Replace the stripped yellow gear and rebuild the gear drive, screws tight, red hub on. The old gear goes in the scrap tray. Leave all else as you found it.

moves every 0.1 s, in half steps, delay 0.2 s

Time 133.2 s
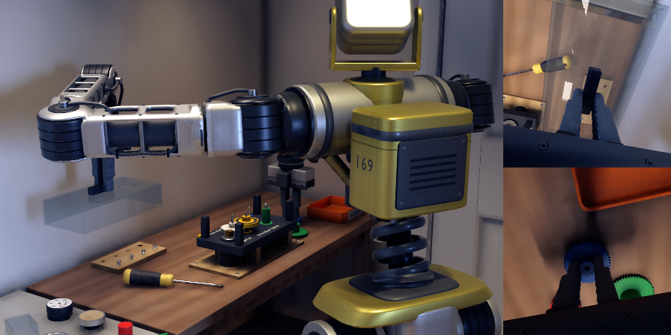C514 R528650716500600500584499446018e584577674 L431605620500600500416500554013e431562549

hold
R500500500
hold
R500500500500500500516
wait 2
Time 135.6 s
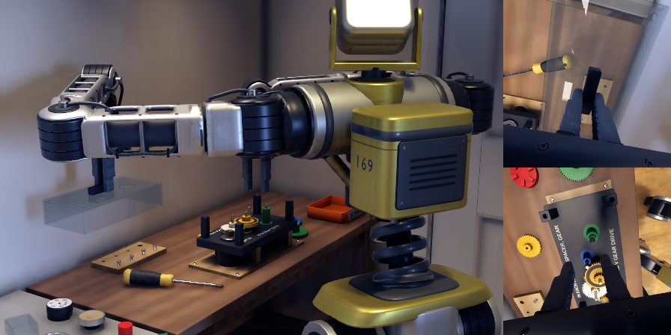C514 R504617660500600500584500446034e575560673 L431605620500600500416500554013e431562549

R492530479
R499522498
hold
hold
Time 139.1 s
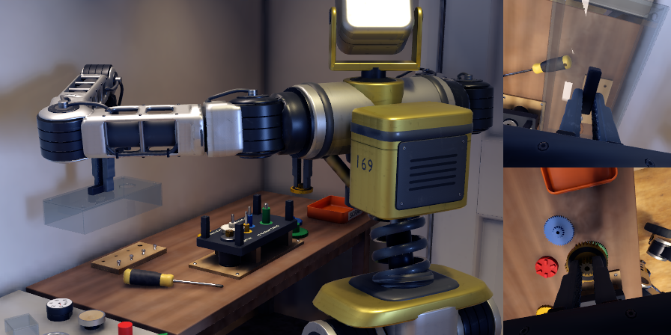C514 R538628708500600499584499446015e604565679 L431605620500600500416500554013e431562549

R553534583
R539526562
R525516539
R509506518
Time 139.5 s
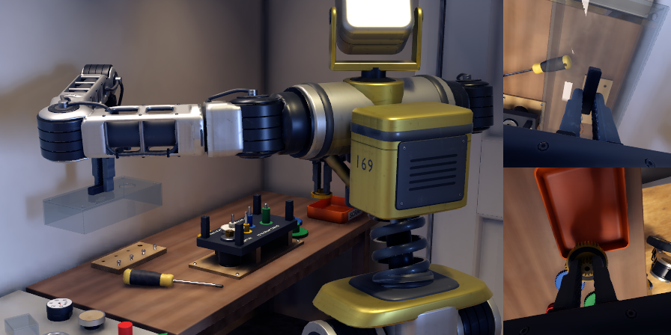C514 R551636727500600499584499446015e602569678 L431605621500600500416500554013e431562549

hold
hold
hold
R502514499
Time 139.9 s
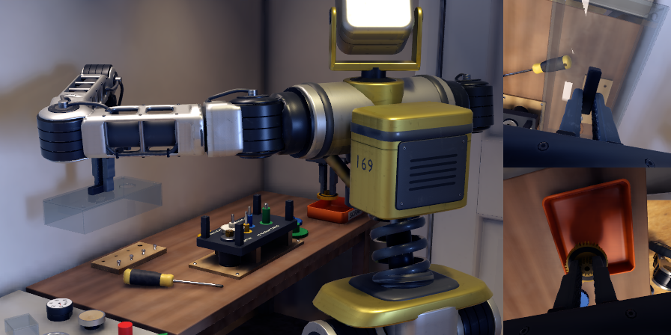C514 R553637731500600500584500446015e601570678 L431605620500600500416500554013e431562549

R504530499
R502544499
R500548500
R500540500
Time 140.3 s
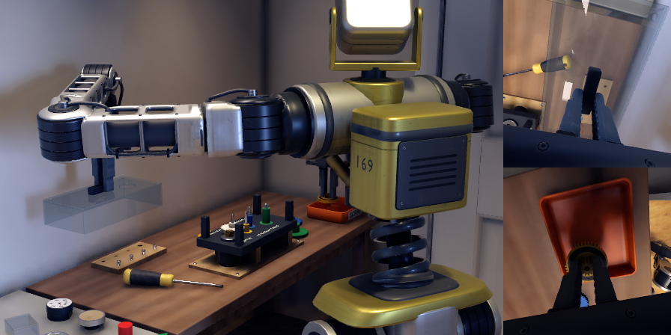C514 R553642731500600500584500446015e600573678 L431605621500600500416500554013e431562549

R500524500
R500512500
hold
hold
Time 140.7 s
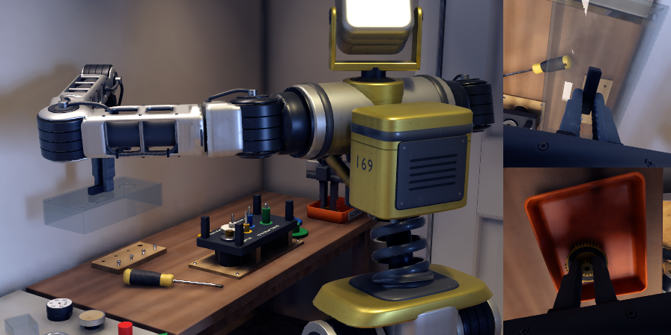C514 R553649731500600500584500446015e598576677 L431605621500600500416500554013e431562549

R500500500500500500519
hold
hold
hold
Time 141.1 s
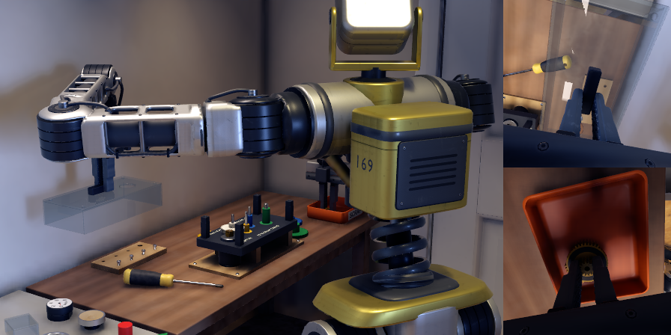C514 R553649731500600500584500446034e598576677 L431605621500600500416500554013e431562549

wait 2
R500484500
R495464497
R477442483
R456430468
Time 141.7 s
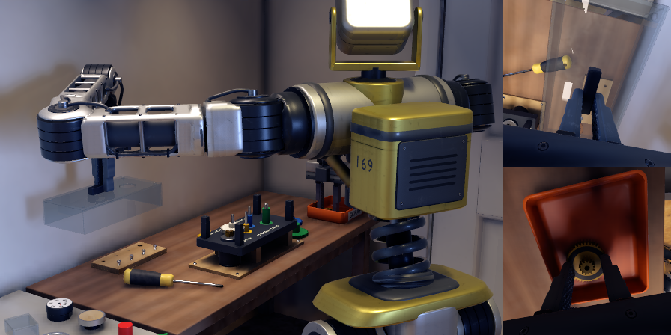C514 R553647731500600500584500446034e599574677 L431605621500600500416500554013e431562549

R439430458
R434440455
R447458464
R467474478
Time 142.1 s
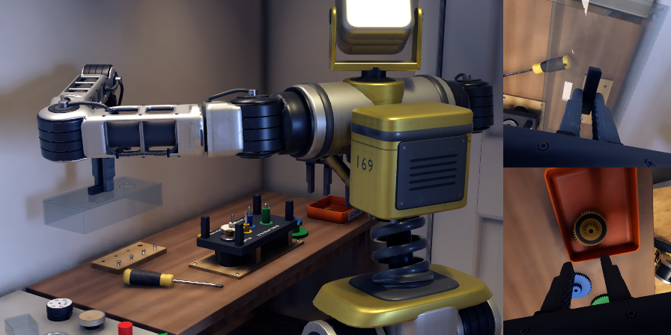C514 R543633723500600500584500446034e597567678 L431605620500600500416500554013e431562549

R485490490
R497498497
hold
hold
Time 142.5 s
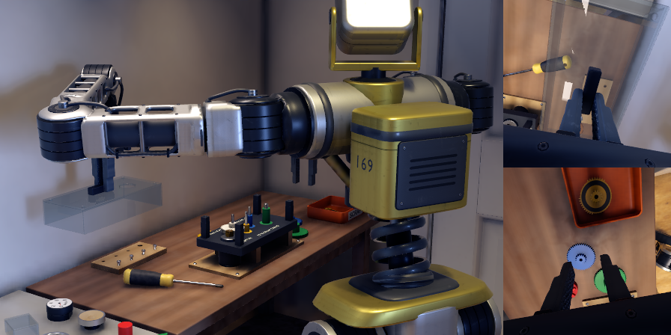C514 R536628719500600500584500446034e595566678 L431605621500600500416500554013e431562549

B500500501
B500500510
B500500527
R498498499 L499498498 B500500544
R496498499 L499498496 B500500555
